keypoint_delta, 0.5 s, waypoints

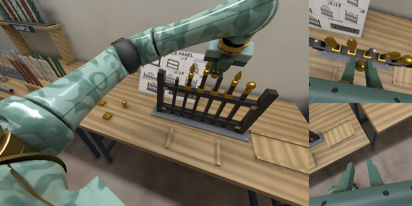R 548 157 -108, 29 87 41, 82 0 -58, 28. L 219 218 391, 16 87 46, 94 1 -34, 21. Base. Head 35 44. Camera 550, 0 69 72, 100 0 0

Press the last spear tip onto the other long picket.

R500500500499499500499499500 L530492498483498509523499495 B500499500 E498499
